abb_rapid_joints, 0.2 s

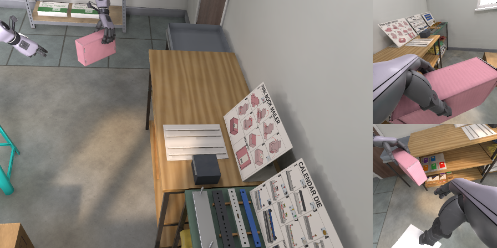R joints -32 39 93 -100 66 150, 159 -261 1019, -59 38 -71, 77 51 -38, 96, tips 15 -8 123, 26 106 124, 5 106 125, -11 40 66, -27 38 59. L joints -39 2 97 -123 27 144, 230 93 975, 3 -46 -89, -100 2 -4, 69, tips 19 3 125, 24 -81 126, 5 -80 126, -14 -80 122, -36 -84 107. Torso joints 747. Base. Camera 1551 -819 2039, -38 56 -73, 72 67 14
T_ROB_R: MoveAbsJ [-32.3,38.7,93.0,-100.4,65.9,149.7], vmax, fine, tool0;
T_ROB_R: g_MoveTo 96.0;
T_ROB_R: Set_thumb [15.4,-8.0,123.1];
T_ROB_R: Set_index [26.0,105.8,124.3];
T_ROB_R: Set_middle [5.0,106.4,125.3];
T_ROB_R: Set_ring [-11.3,40.2,65.9];
T_ROB_R: Set_little [-27.1,37.8,59.0];
T_ROB_L: MoveAbsJ [-38.7,1.6,96.9,-122.7,27.0,143.5], vmax, fine, tool0;
T_ROB_L: g_MoveTo 68.8;
T_ROB_L: Set_thumb [19.2,3.2,125.3];
T_ROB_L: Set_index [23.5,-80.7,126.1];
T_ROB_L: Set_middle [5.0,-80.5,126.3];
T_ROB_L: Set_ring [-13.7,-80.0,122.4];
T_ROB_L: Set_little [-35.9,-84.2,106.8];
Set_torso [747.1];
Set_base [0.0,0.0,0.0];

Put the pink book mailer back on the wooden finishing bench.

T_ROB_R: MoveAbsJ [-32.0,38.7,92.9,-100.5,66.1,149.8], vmax, fine, tool0;
T_ROB_R: Set_thumb [16.4,-8.0,123.1];
T_ROB_R: Set_index [25.5,105.1,124.3];
T_ROB_R: Set_middle [5.0,105.9,125.2];
T_ROB_R: Set_ring [-11.5,39.7,65.3];
T_ROB_R: Set_little [-27.4,37.8,59.1];
T_ROB_L: MoveAbsJ [-38.5,1.7,97.0,-123.1,27.2,144.1], vmax, fine, tool0;
T_ROB_L: g_MoveTo 53.7;
T_ROB_L: Set_thumb [18.3,-24.8,127.3];
T_ROB_L: Set_index [22.5,-59.6,122.7];
T_ROB_L: Set_middle [6.0,-67.0,122.3];
T_ROB_L: Set_ring [-10.7,-73.0,121.4];
T_ROB_L: Set_little [-46.0,-81.5,107.0];
Set_base [42.4,-10.3,4.3];
